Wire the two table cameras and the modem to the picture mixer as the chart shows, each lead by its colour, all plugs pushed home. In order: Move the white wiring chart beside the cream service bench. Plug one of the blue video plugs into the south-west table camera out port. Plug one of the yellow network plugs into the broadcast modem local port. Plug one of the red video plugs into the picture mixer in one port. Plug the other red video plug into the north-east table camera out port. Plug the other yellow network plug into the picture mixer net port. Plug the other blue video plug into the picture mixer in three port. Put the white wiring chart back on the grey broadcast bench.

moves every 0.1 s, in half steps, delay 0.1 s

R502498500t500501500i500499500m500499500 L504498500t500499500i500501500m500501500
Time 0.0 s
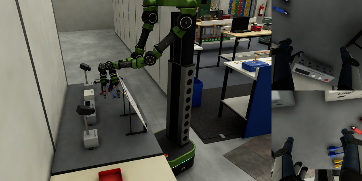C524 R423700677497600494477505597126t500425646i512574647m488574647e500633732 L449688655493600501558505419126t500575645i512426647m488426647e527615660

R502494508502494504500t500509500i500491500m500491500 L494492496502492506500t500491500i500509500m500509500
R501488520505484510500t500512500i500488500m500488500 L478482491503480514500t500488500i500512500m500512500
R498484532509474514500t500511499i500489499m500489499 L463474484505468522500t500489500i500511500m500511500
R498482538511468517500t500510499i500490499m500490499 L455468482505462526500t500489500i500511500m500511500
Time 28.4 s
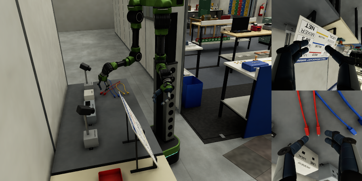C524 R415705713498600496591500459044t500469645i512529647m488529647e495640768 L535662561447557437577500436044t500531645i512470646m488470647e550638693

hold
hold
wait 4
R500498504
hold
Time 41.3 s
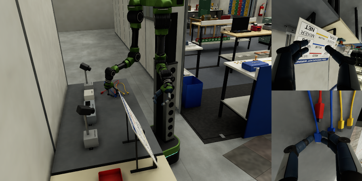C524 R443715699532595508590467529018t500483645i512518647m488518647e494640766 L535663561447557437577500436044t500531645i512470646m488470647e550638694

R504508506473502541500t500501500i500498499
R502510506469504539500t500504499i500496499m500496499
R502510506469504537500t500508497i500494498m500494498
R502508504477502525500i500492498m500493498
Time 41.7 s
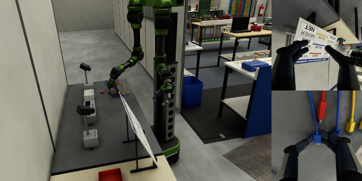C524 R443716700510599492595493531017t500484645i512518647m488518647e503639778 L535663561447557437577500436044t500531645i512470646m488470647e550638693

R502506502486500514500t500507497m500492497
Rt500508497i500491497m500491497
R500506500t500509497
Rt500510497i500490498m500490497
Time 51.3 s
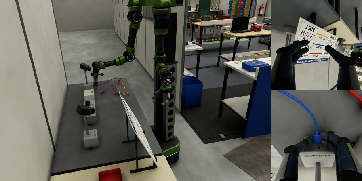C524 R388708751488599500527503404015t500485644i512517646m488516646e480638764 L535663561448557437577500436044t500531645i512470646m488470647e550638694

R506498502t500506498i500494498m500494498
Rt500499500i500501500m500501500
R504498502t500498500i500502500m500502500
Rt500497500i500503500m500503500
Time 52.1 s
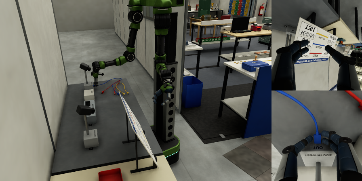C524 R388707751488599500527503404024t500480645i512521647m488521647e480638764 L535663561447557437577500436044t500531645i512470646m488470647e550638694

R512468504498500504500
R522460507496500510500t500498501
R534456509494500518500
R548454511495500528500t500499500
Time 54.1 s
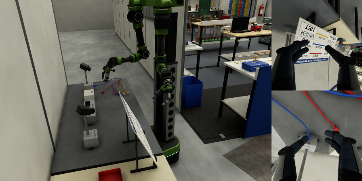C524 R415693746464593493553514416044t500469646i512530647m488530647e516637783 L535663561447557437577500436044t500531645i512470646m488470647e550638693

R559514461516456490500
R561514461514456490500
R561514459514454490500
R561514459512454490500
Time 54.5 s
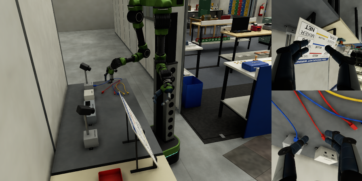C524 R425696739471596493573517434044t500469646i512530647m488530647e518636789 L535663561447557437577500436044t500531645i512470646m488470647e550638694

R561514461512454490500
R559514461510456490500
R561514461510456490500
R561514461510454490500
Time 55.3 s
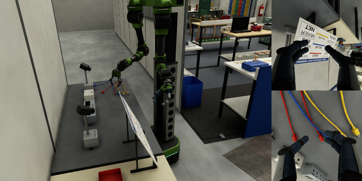C524 R446701726486599494597512481044t500469646i512530647m488530647e515634799 L535663561447557437577500436044t500531645i512470646m488470647e550638694

R559514459506454490500
R559514459504454490500
R561516461504454488500
R561514461502454488500
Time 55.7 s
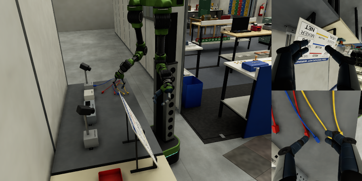C524 R456703719493600495599507507044t500469646i512530647m488530647e511634801 L535663561447557437577500436044t500531645i512470646m488470647e550638694

R559514461502454488500
R549510467500462490500
R537508475500472492500
R522504485
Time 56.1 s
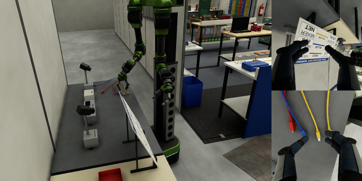C524 R464705713500600495596501529044t500469646i512530647m488530647e508634802 L535663561447557437577500436044t500531645i512470646m488470647e550638694

R512502494500492498500
hold
hold
hold
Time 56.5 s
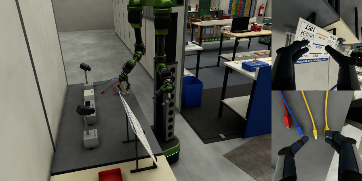C524 R466706712501600495594500533044t500469646i512530647m488530647e508634801 L535663561447557437577500436044t500531645i512470646m488470647e550638694

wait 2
R494504498506500488500t500509500i500491500m500491500
R486508496511498476500t500512500i500487500m500487500
R480510494515496466500t500513500i500487500m500487500
R478510493517496462500t500504499i500497499m500497499
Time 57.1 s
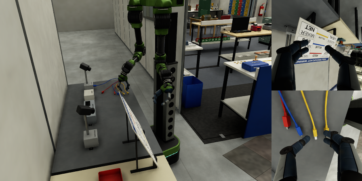C524 R465707712509600499594492533026t500478646i512521647m488521647e509636795 L535663561447557437577500436044t500531645i512470646m488470647e550638694

R478510493517496462500t500512496i500491497m500490497
R480512492517496462500t500503499i500497499m500497499
R482512494517496466500t500511496i500490497m500490497
R484514494513496472500t500499502i500500501m500500501
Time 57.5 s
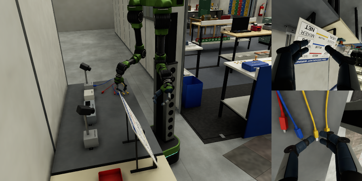C524 R462709711531595509589468533010t500487644i512514645m488513645e506639782 L535663561447557437577500436044t500531645i512470646m488470647e550638694

R490518496510498480500t500503499i500498499m500497499
R494524498506500488500t500510495i500492497m500491497
R498524500504500494500t500500501i500500501m500500501
R500522502t500503500i500498500m500498500
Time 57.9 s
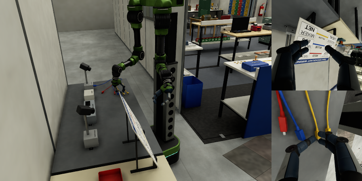C524 R460712710541590515584456532000t500494641i512508643m488507644e502640776 L535663561448557437577500436044t500531645i512470646m488470647e550638694

R502516502500500498500t500491504i500506503m500507503
R504512502500500498500t500493503
R506508504502500496500t500491504
R508508506502500494500t500490504
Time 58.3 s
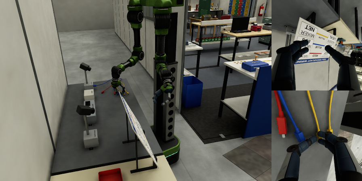C524 R460714710542590515584455532003t500493643i512512646m488512646e501640776 L535663561447557437577500436044t500531645i512470646m488470647e550638694

R512508506t500489504
R514510508500500498500t500488503
R516510508498500506500t500488503
R516510508494500514500t500488503
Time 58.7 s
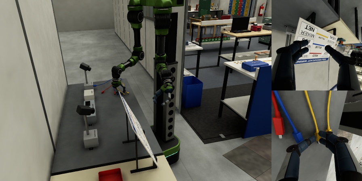C524 R462714711542589515584455532008t500489644i512513646m488513647e503639777 L535663561447557437577500436044t500531645i512470646m488470647e550638694

R516510508491500524500t500489503
R516510508489500532500
R514510508485500536500
R510510506481500540500
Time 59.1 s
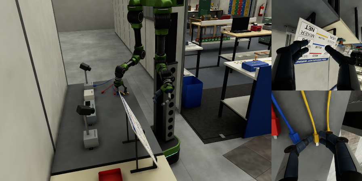C524 R464715712528595510589470533014t500482646i512513646m488513647e507638786 L535663561447557437577500436044t500531645i512470646m488470647e550638694

R508514504479500543500t500495501
R506514504479500541500t500496502
R504512502483500528500t500496502
hold
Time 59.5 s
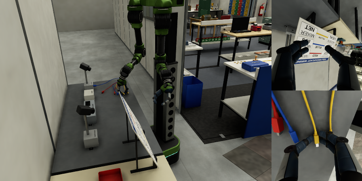C524 R464716712505600499594495535012t500484645i512513646m488513647e508636797 L535663561447557437577500436044t500531645i512470646m488470647e550638693

hold
Rt500495502
hold
hold
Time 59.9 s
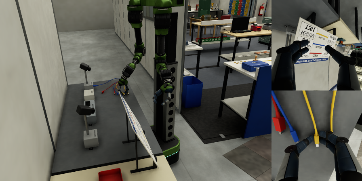C524 R464716712501600496594500535012t500485646i512514646m488514647e508635798 L535663561447557437577500436044t500531645i512470646m488470647e550638694

Rt500499501i500496501m500495500
Rt500499500i500496500
Rt500500499i500495500m500499500
Ri500495500
R498508500i500495500
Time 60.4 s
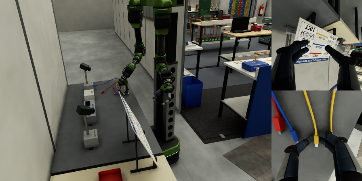C524 R464716712502600496594500535011t500484645i512512646m488512647e508635798 L535663561447557437577500436044t500531645i512470646m488470647e550638694

Rt500504499i500498499m500495498
Rt500511496i500493497m500489496
Rt500517493i500487495m500485494
R500498502t500518492i500487495m500485494
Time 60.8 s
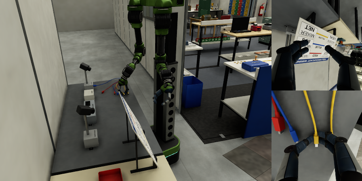C524 R464716712502600496594500535008t500486644i512510646m488510646e508635798 L535663561447557437577500436044t500531645i512470646m488470647e550638694

R500484502i500487495
R500468502
R500456502t500511495i500491496m500489495
R502460502t500511496m500490496
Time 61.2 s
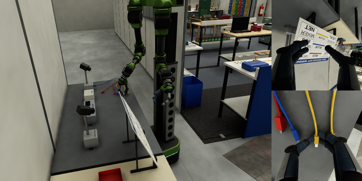C524 R464714712502600496594500535007t500487644i512510646m488510647e508635799 L535663561447557437577500436044t500531645i512470646m488470647e550638693

R502474502
hold
R500494500
hold
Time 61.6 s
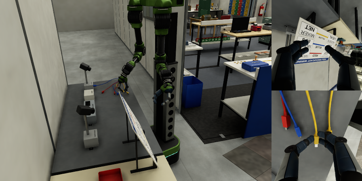C524 R464709712502600496594500535007t500486644i512510646m488510647e508635800 L535663561447557437577500436044t500531645i512470646m488470647e550638693

hold
hold
hold
R500502502
R500514502
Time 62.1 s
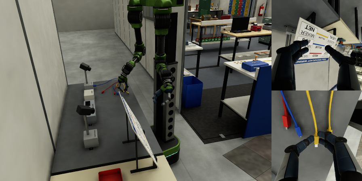C524 R464709712502600496594500535007t500486644i512510646m488510647e508635800 L535663561447557437577500436044t500531645i512470646m488470647e550638693

R500526502
R500534500
R500536500
R502526500
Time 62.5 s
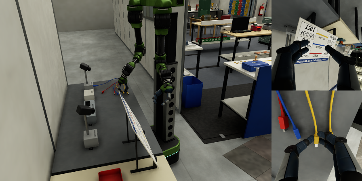C524 R464714712502600496594500535007t500486644i512510646m488510647e508635799 L535663561447557437577500436044t500531645i512470646m488470647e550638694

hold
R502506502
hold
hold
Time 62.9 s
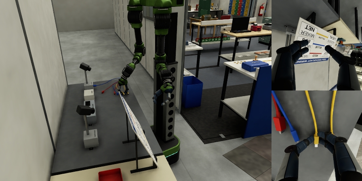C524 R464716712502600496594500535007t500486644i512510646m488510647e508635798 L535663561447557437577500436044t500531645i512470646m488470647e550638694

hold
hold
Rt500507497i500496498m500494497
Rt500497499i500506500m500506499
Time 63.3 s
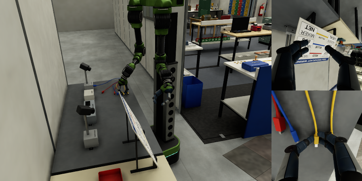C524 R464716712502600496594500535007t500486644i512510646m488510647e508635798 L535663561447557437577500436044t500531645i512470646m488470647e550638694

Rt500488501i500515501m500515500
Rt500486502i500516501m500516501
Rm500513501
Rt500495500
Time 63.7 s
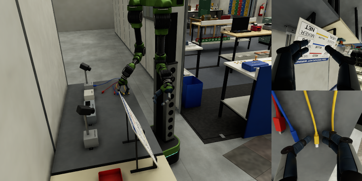C524 R464716712502600496594500535035t500473646i512525647m488525647e508635798 L535663561447557437577500436044t500531645i512470646m488470647e550638694

hold
hold
R500490500
R502480498
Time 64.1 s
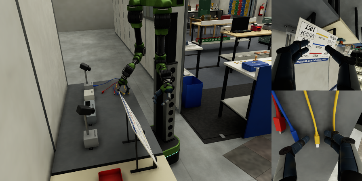C524 R464716712502600496594500535039t500472645i512527647m488528647e508635798 L535663561447557437577500436044t500531645i512470646m488470647e550638694

R502470498
R502464498m500499500
R502462498
R500462498
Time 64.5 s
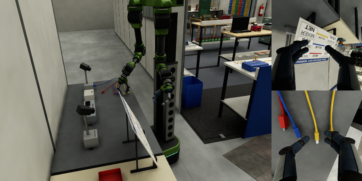C524 R464710712502600496594500535039t500472645i512527647m488527647e508635799 L535663561447557437577500436044t500531645i512470646m488470647e550638694

R500468498
R500476498
hold
R502492500
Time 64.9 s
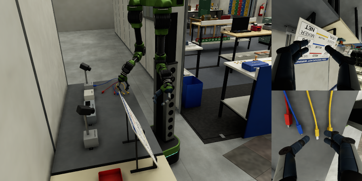C524 R464706711502600496594500535039t500472645i512527647m488527647e508635800 L535663561447557437577500436044t500531645i512470646m488470647e550638694

hold
hold
hold
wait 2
R494506500506502486500t500506500i500493500m500493500
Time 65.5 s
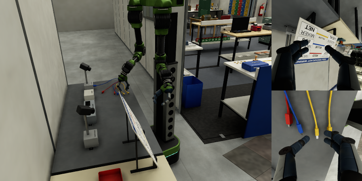C524 R464706711502600496594500535039t500472645i512527647m488527647e508635800 L535663561447557437577500436044t500531645i512470646m488470647e550638694

R488510498513502472500t500512500i500488500m500487500
R482512496517502460500t500512500i500487500m500488500
R480512494519502456500t500502499i500497499m500497499
R480514494519502456500t500508497i500493497m500493497
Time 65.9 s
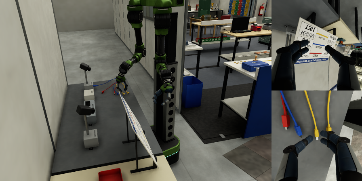C524 R462708711520598504592480533016t500483645i512516647m488516647e508637790 L535663561447557437577500436044t500531645i512470646m488470647e550638694

R482516496519500460500t500502499i500497499m500497499
R486520498515500468500t500509497i500492498m500492498
R490522500511500476500t500513495i500489497m500489497
R496524500t500515494i500488496m500488496
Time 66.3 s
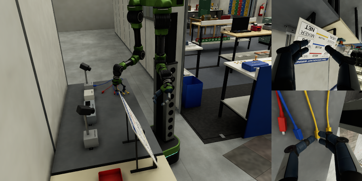C524 R460711710540591513586458530000t500491642i512509644m488508644e503639778 L535663561448557437577500436044t500531645i512470646m488470647e550638694

R498524500t500494504i500505503m500505503
R502522502502500498500
R502516502i500508503m500508503
R504510502500500498500
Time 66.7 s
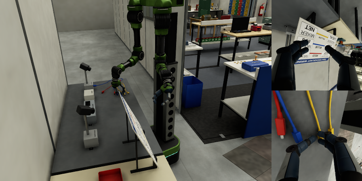C524 R460714710542590514585456529005t500490644i512512647m488512647e501640776 L535663561447557437577500436044t500531645i512470646m488470647e550638694

R508510504502500496500t500494502
R510508506t500493503
R514508508t500492503
R516508508498500504500
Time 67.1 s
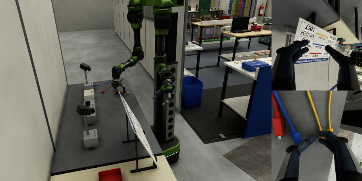C524 R461714711543589514585455529008t500488645i512514647m488513647e502640776 L535663561447557437577500436044t500531645i512470646m488470647e550638694

R518508508496500512500t500492502
R518508508491500522500
R520510510487500532500t500499500
R520514510483502540500t500503499m500504501
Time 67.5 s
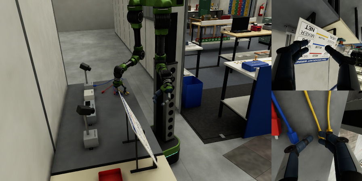C524 R463714711533594511589465530013t500481647i512512645m488510645e505639782 L535663561447557437577500436044t500531645i512470646m488470647e550638694

R518518510481502544500t500504499
R514522508479502545500i500503503m500506502
R510528508479500545500i500504505m500508504
R506528506485500532500i500505506m500510505
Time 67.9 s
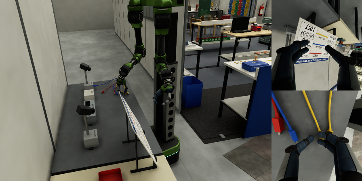C524 R464714712509600500595492532007t500485646i512510643m488508643e507636794 L535662561447557437577500436044t500531645i512470646m488470647e550638694

Ri500506506m500511505
Ri500508508m500513506
R498530502i500509508m500515506
Ri500510509m500516507
